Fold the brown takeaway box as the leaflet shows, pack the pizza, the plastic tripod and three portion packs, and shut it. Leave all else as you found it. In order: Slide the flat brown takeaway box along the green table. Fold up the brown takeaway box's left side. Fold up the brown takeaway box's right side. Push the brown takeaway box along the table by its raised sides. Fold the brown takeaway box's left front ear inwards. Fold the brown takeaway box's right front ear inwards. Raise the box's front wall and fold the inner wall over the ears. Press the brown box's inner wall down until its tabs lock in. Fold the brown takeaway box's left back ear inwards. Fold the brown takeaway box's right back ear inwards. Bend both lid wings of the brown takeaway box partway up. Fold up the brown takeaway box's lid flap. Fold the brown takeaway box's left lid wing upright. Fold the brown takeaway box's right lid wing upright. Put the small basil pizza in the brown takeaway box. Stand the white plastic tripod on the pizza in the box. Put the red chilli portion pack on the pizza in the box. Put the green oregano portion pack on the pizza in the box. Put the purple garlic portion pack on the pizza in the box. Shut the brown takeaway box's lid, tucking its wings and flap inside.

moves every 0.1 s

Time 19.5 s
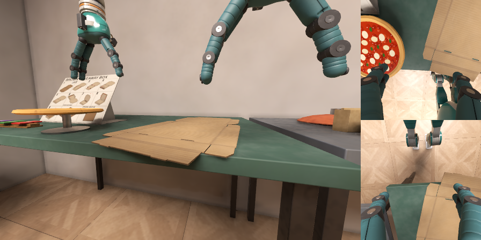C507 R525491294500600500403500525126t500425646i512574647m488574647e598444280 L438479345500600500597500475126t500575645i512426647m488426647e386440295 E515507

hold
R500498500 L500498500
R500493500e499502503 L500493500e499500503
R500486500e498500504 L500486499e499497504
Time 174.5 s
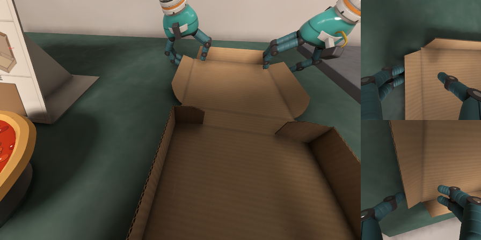C550 R571550341486591538403480512065t500458640i512540642m488540642e619461266 L506550355528591530594480474065t500542641i512460642m488460642e443458294 E500550

R487504504498504490500 L513504499502496510500
R487506503498504490500 L514506498502496511500
R487505504498504489500t500503500 L514506498502496511500i500505500
R490505504497505488500t500504500 L512504499503495512500i500506500
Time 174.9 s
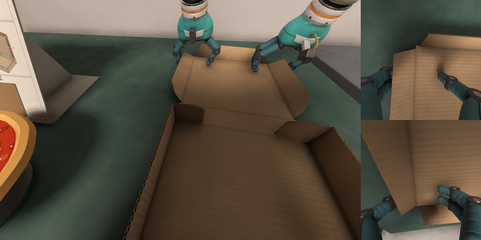C550 R567552343503593536402496518067t500456640i512540642m488540642e611462274 L510552355511594534598496479068t500542641i512456642m488459642e457459292 E500550

R489504504497505487500 L511505499503495513500i500506500
R490505503498505488500t500505500 L511505499503496512500i500507500
R492506502498503492500 L508505498501497508500i500508499m500501499
Rt500506500i500507502 Li500509499m500502499
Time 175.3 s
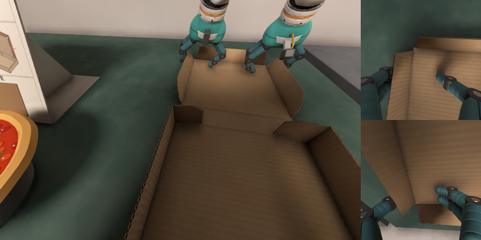C550 R565552345519593532404512524064t500456641i512534639m488540642e602464281 L513552355495593537598511485065t500538639i512455642m488458642e469463289 E500550

Rt500507500i500509503 Lt500505502i500510499
Ri500511504 Li500511499m500503500
R498507500t500507500i500513504 L503506499500500501500t500506502i500512498m500503500
R498509500t500507500i500514504 L504502498500501499500t500507502i500513498m500504500
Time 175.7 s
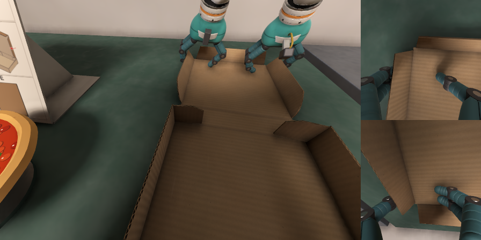C550 R564552345520593532404512524063t500457641i512534639m488540642e602464281 L513552355495593537598511485064t500538639i512456642m488458642e469463289 E500550

R498511500t500507500i500515504 L506498498499502497500t500508503i500513498
Rt500508500i500517504 L508494497499502496500t500508502i500513498
Ri500518505 L510490497499502494500t500504501i500514498
Rt500508500i500520505 L514489496499503493500t500498499i500515498m500504500
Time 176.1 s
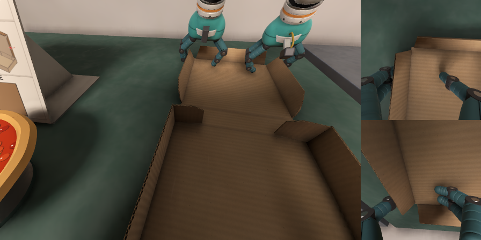C550 R564552345519593532404512524063t500457641i512534639m488540642e602463281 L514550355503593536598504483072t500546642i512456642m488458642e464459290 E500550

Rt500508500i500521505 L518491495499504492500t500496499i500516498
Ri500522505 L521494494498503492500i500516497m500506499
Ri500524504 L521498495498503493500i500517497m500508499e503500498
Ri500525504 L520502495499503494500m500510499
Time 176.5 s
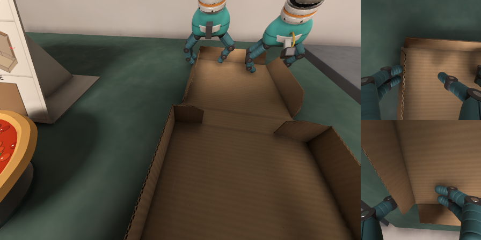C550 R565552345519593532404512524062t500459641i512535640m488540642e603463280 L520549353514593534597493479070t500542641i512458641m488453642e462459291 E500550

Rt500507499i500526503 L518505495499502495500m500513499
Ri500526503 L516511495498502495500i500514498m500515499
Ri500527503 L512514496m500519498
L508513497499501497500i500499501m500524499
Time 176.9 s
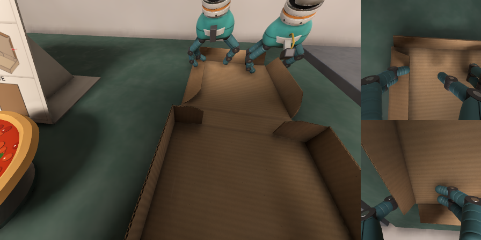C550 R565552345519593532404511524061t500460641i512536641m488540642e602464281 L523550353518593533597490476066t500542641i512472639m488447641e464461290 E500550

Rt500505499i500528502 Li500490502m500527498
Li500488502m500525499
Rt500504499i500529502 Lm500523499
L504507499i500495501m500519500
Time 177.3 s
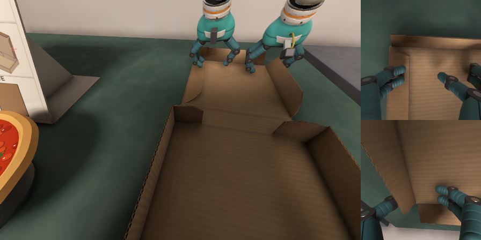C550 R565552345519593532403511524061t500460641i512536641m488540642e603464281 L524551352518593533597490476063t500542641i512462641m488462639e464462291 E500550

Ri500530501 L498500500499499499500m500515501
Rt500504499 L491493502500498503500m500510502
Rt500503499i500531501 L483493507501497506500m500503503
L480499508501496508500m500496503
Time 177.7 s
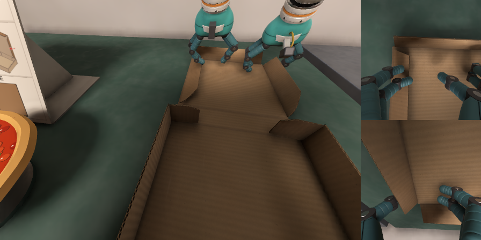C550 R564552345518593533403510524064t500461640i512545641m488540642e602463280 L520548353513593534597495478056t500542641i512460642m488478639e463458290 E500550

Ri500521501 L485506505501496508500m500490504
Rt500501500i500516502 L491511503501497507500m500486504
Rt500500499i500510502 L494514503501497507500m500482505
Rt500499500i500504503 L494514503501497507500m500478504
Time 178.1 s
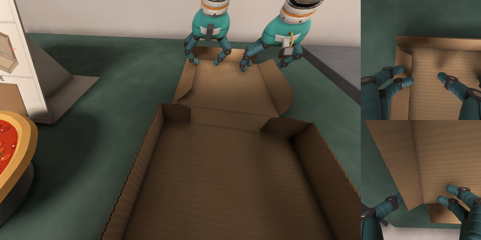C550 R563552345517593533403509524071t500461640i512558641m488540642e602464280 L516550354500593536598506483056t500542641i512460642m488478640e468460289 E500550

Ri500498503 L496512503501498505500m500475503
Rt500499500i500493503 L499510502501499504500m500474502
Rt500499500i500490503 L502511500500499503500m500481500
R502512498i500487503 L501513500500499503500
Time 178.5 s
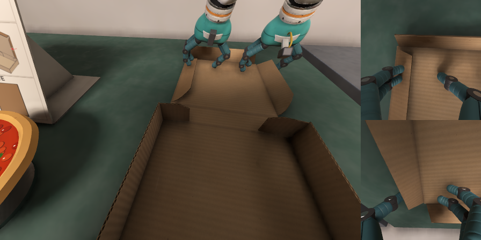C550 R563552346516593534403508524072t500459640i512558642m488540642e602464281 L516552355494592538598513486068t500540640i512460642m488452642e472464287 E500550

R502508498498499498500t500500501i500484503
R501503497499498501500t500500501i500481503 Lm500502500
R500498497500497502500i500480501 Lt500503502m500505500
R498493500500497503500i500482499 L498512501499499502500t500504502i500502500m500507500
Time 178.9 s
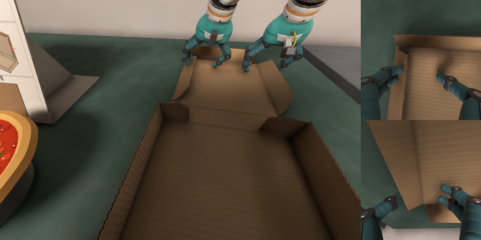C550 R563551344512593534403505522066t500458641i512542644m488540642e605463279 L516552355493592538598513486069t500539639i512458642m488447642e473464287 E500550

R492491503501497505500t500501500i500493498 Lt500505502m500510500
R487494503502497507500i500502498 Lm500512500
R485498503501497507500t500503499i500505499 Lt500505503i500503500m500514500
R483502503501497507500t500506499i500505499 Lt500506503m500515500
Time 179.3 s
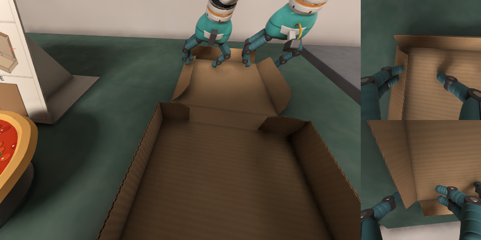C550 R558548345503593536402496518068t500453641i512538642m488540642e607462277 L516552355493592538598514486069t500540640i512459642m488449642e473464287 E500550

R484507503501497506500t500508499 Lm500517499
R486510503500498505500t500509499 Lm500519499
R489513503500498504500t500510499e495506503 Lm500520498
R491515503t500512499e496506503 Lt500505502m500521498
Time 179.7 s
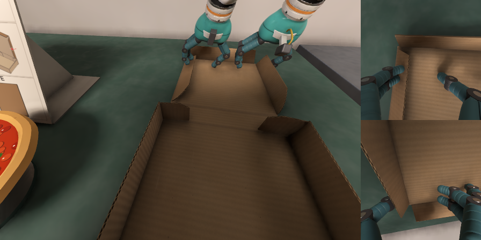C550 R554551346496593537402489516071t500452641i512540642m488540642e606465278 L516552355493592538598514486068t500541641i512461642m488451642e472464287 E500550

R493511502500499502500t500513499e498506502 L501514498i500499500m500522498
R494507501500499502500t500514499e499504501 Lt500505502m500523498
Rt500515499 Lm500524497
Rt500516499 Lm500524497
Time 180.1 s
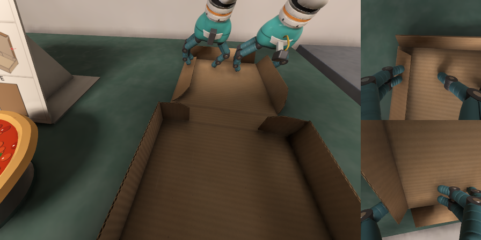C550 R554553346495593538402488515069t500454641i512540642m488540642e606466278 L515551355493592538598514486066t500541641i512460642m488457642e472464287 E500550

Rt500516499 Lm500521497
R493503502t500517498
R494501502t500517498 Lm500509499
R497496501500500500500t500517498 Lt500507502m500504500
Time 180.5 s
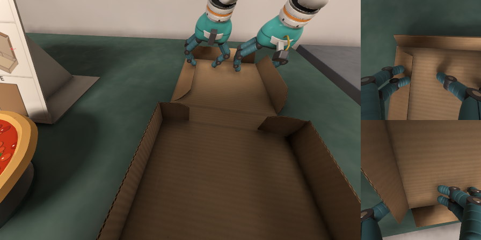C550 R554553346495593537402489515067t500456641i512540642m488540642e606466278 L516552355493592538598513486056t500539641i512460642m488472639e472464287 E500550

R500491501499501499500t500517498 Lt500508502m500500501
R502486501499501498500 Lt500510502m500497501
R505485501500501496500t500513497 L496510499499500501500m500495502
R512492499499502493500 L491502498498501498500t500511502m500493502
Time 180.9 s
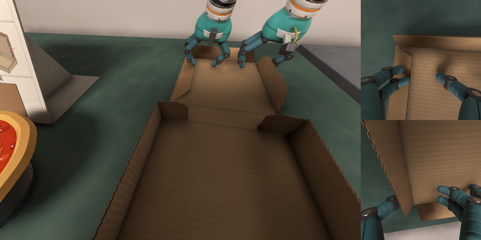C550 R557549345499593537402492517060t500463641i512540642m488540642e607463277 L516551355494592538598512486056t500539640i512460642m488472640e472463287 E500550

R517497498498503492500t500508497 L486494499498502495500t500511502m500490503
R518494497499502496500t500504498 L484487500498503494500m500490502
R518492496500500500500t500499499 L485479500498503494500t500499499m500491501
R518492495500499502500t500495500 L490469496499503493500t500494498m500494500
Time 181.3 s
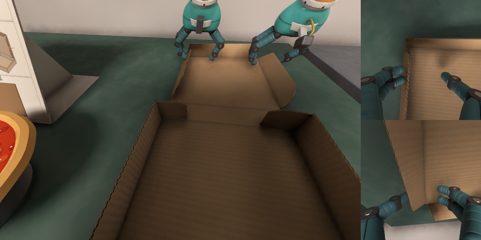C550 R565546344505593536402498519052t500471638i512540642m488540642e610460274 L510545355503593536598504482072t500549642i512460642m488461642e460453291 E500550

R515488495500499502500t500493501 L494464494499503493500t500493498
R509478494500499502500t500490502 L494462493498502494500t500495499m500499500
R503469492t500492502e509480489 L495468494498502495500m500501500
R501466492500499502500 L497483497
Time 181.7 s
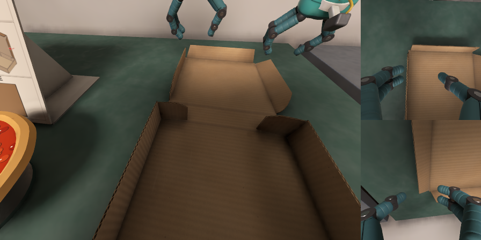C550 R569538342502593536402495518060t500463640i512540642m488540642e615454269 L507530353512593535598495479067t500542640i512460642m488458642e449439290 E500550

R501471493t500497501
R501486496499500501500 L500503500499500500500
hold
hold
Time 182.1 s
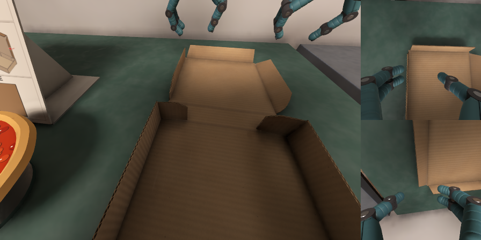C550 R569528339500593536402493517065t500458641i512540642m488540642e618450266 L507527352514593534597493478065t500542640i512460642m488459642e448439290 E500550

hold
hold
hold
R501502500 L501503499
hold
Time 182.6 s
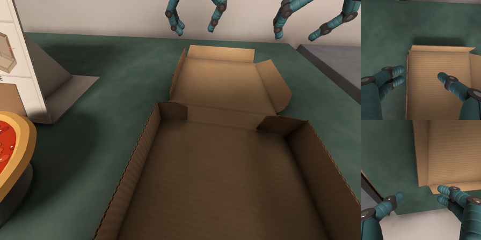C550 R569528339500593536402493517065t500458641i512540642m488540642e618450266 L507528352514593534597493478065t500542640i512460642m488459642e448439290 E500550

hold
hold
R494512510502497507500 L510508487499498504500
R488524518503494513500 L520516475499497507500
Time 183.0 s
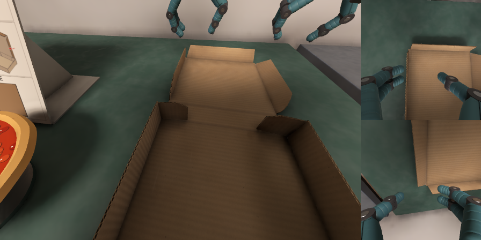C550 R568530341496593537402489515065t500458641i512540642m488540642e618451266 L509529350512594533598495479065t500542640i512460642m488459642e451439290 E500550

R491528513502496510500 L525519474499498506500e535502494
R495525505501498505500 L524517479499499504500
R497523501 L523517481498499503500
R498524500500500502500 L522520482498499503500
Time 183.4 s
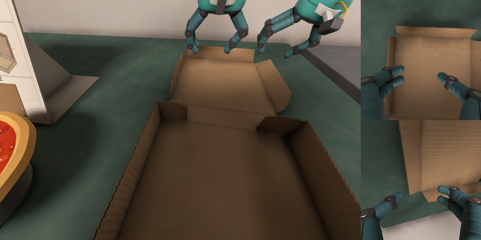C550 R565541345485591538403479511065t500458641i512540642m488540642e617459268 L519537340504595532598502482065t500542640i512460642m488459642e464441288 E500550

R498525500 L514523489
R498524501 L505526496
R493516502500500498500 L500527500
R491507503500501495500e489501511 L499526500
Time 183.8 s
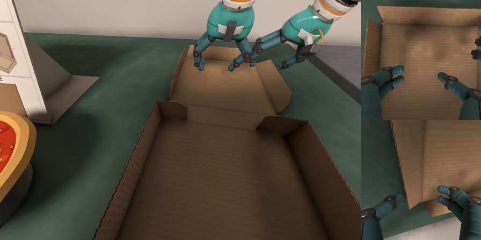C550 R563550345485591538403479511065t500458641i512540642m488540642e614464270 L523548337502595531598504482065t500542640i512460642m488459642e469449287 E500550

R489503503499502494500e486498513 L500519500
R490503502499503494500 L500513500
R494502501 L500509500
L500511500
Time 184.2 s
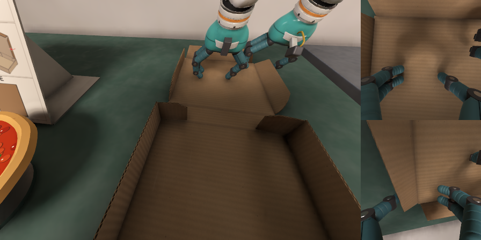C550 R560552346493592538402487514066t500457641i512540642m488540642e610464275 L523553337502595532598504482066t500542640i512460642m488458641e471454287 E500550

R499501501499500500500t500502499 L500511499m500502501
R499501501t500503499
hold
Lt500500501m500503502
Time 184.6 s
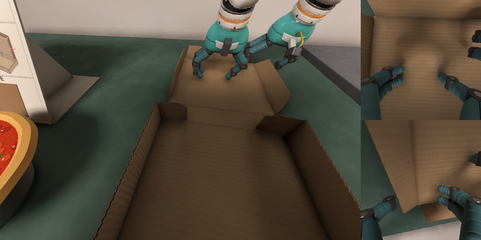C550 R559552346493593537402487514066t500457640i512540642m488540642e609464275 L523553338502595532598504482066t500541640i512460642m488458640e471454287 E500550

R499499502t500503500
R496499504500501498500t500503500 Lm500504503
R493498505500501495500 Lt500501502
R492497506499501494500 Lm500505503
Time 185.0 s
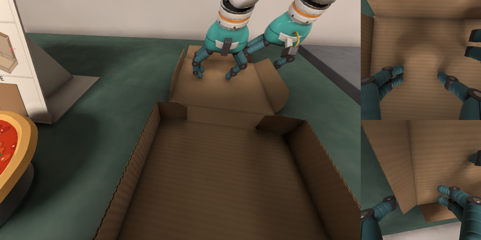C550 R558552347497593537402490515066t500457640i512540642m488540642e607464277 L523553338502595532598504482065t500541640i512460642m488458641e471454288 E500550

R491497507499501495500t500504500
R491496506500502495500
R491495505500502495500 Lm500505502
R490494505499501496500t500505500 Lm500506502
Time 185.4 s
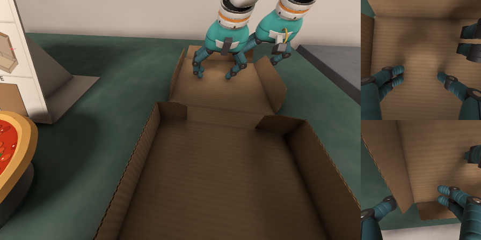C550 R555551348505593536402498518066t500457641i512540642m488540642e602464281 L523552338502595532598504482065t500541641i512460642m488458641e471454288 E500550

R490494505499501496500
R490494505500500499500t500507500
R489494505501499502500
R489494504501498503500t500509499 L500512499t500501500m500507502
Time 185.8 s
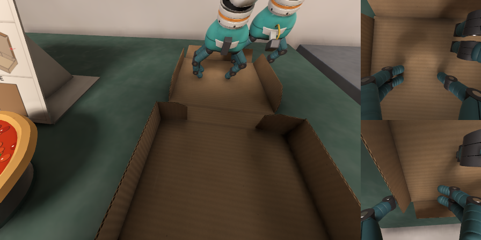C550 R553550349506593535402500519069t500454642i512540642m488540642e599464282 L523552338502595532598504483065t500541641i512460642m488458642e470454287 E500550

R489494503501498503500t500511498 L500512499499501499500
R491495503t500513498
Rt500514497
Rt500514497 Lm500508502
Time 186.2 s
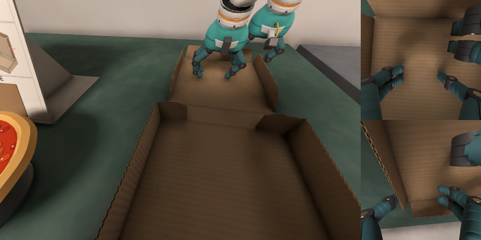C550 R551549349504593536402497518069t500454642i512540642m488540642e599464282 L523552338501595531598504483065t500541641i512460642m488458642e470454287 E500550

R495497502t500515497 Lt500502500
hold
Rt500514497 Lm500508502
Rt500514497 Lt500501501m500508502
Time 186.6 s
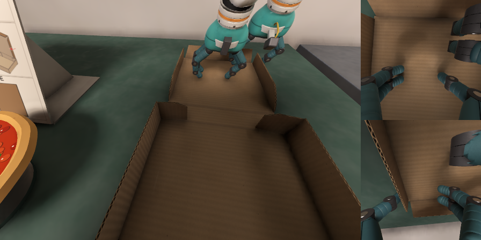C550 R551549349504593536402497518066t500457641i512540642m488540642e599464282 L522553338501595531598505483066t500542640i512460642m488459642e471454287 E500550

hold
Rt500514497 Lm500508502
Rt500513497
L501512498m500509502
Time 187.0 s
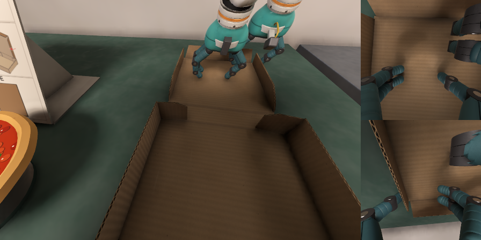C550 R551549349504593536402497518064t500459640i512540642m488540642e599464282 L522552338501595531598505483065t500542641i512460642m488459642e471454287 E500550

hold
Rt500511498
Lm500509501
R494498502500499501500
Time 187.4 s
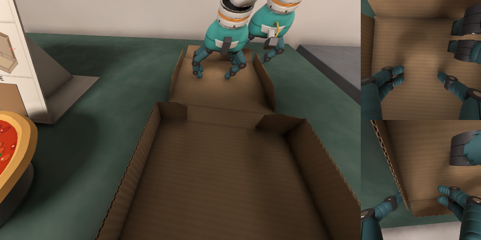C550 R551549349504593536402497518064t500459640i512540642m488540642e599464282 L522552338501595531598505483065t500542641i512460642m488459642e471454287 E500550

R490498501500499502500t500510499
R487499501501498503500
R486500500501497504500
R485501500501497504500 Lt500501500m500510501
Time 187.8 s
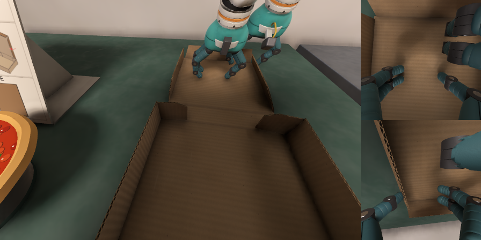C550 R548549349500593537401494515065t500458641i512540642m488540642e600464282 L522552338501595531598505483065t500542641i512460642m488459642e470454287 E500550

R485504501501498504500
R486509502500498505500
R489514502
R492514501500499503500
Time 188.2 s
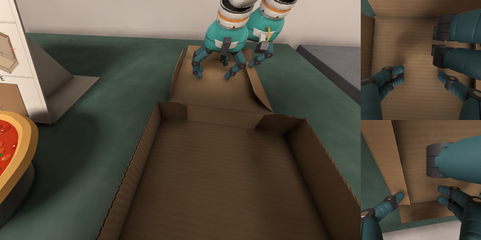C550 R544551349495593537401489513064t500460640i512540642m488540642e599467283 L522553338501595532598505483066t500542641i512460642m488459642e471454288 E500550

R495511501
Rt500505500
Rt500504500 Lt500499500
Rt500503501
R499504500t500502501
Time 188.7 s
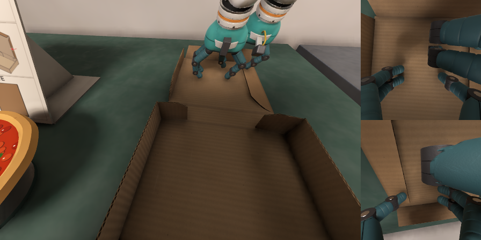C550 R543552349495593538401489513060t500463640i512540642m488540642e598467283 L522553338501595532598505483066t500542640i512460642m488459642e471454288 E500550

R503500500500500501500t500501502 Lt500499501
R507495500499501499500t500501501
R509490500499502498500t500499501e503489499
R512492499499502496500t500496501e502489499
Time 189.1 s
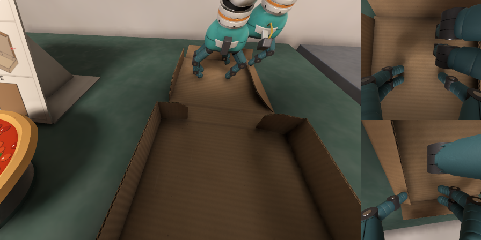C550 R545548349498593537401492514059t500464641i512540642m488540642e599465283 L523552338501595532598504483066t500542641i512460642m488459642e471454288 E500550

R518499499499503493500t500495501e501493499 Lt500499500
R522500499499503493500t500495500 L501508498t500498500
R520496498t500496500 L500501497499500499500
R519492497500500501500 L499493496
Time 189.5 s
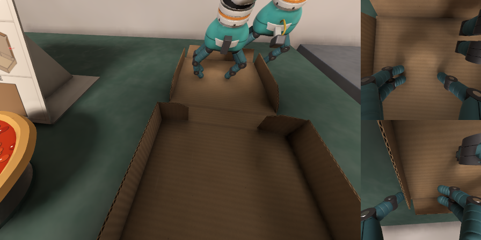C550 R554547347505593536401499517064t500459641i512540642m488540642e601462281 L522552337501595530598504483061t500541641i512460642m488465643e470453287 E500550

R518490496500499503500 L498485497500499498500t500499500
R514485495 L498476499t500501500m500497500
R507476493500499502500 L498469499m500493499
R503469493500499502500 L499464499m500492499
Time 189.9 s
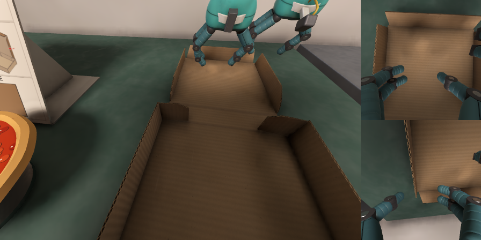C550 R559537345501593537401495516065t500458641i512540642m488540642e608457276 L521539336502595531599503484062t500541641i512460642m488464642e467444287 E500550

R502466492500499502500 L500461500
R500473493 L500470499
R500488497499500501500 L500486499
R500499500
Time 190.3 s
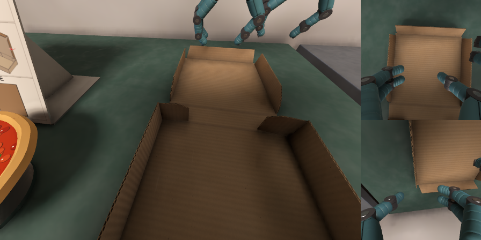C550 R559528343499593537401493515065t500458641i512540642m488540642e612451272 L522529336503595531599503484064t500541641i512460642m488460642e464436286 E500550

L500502501
hold
hold
E501500
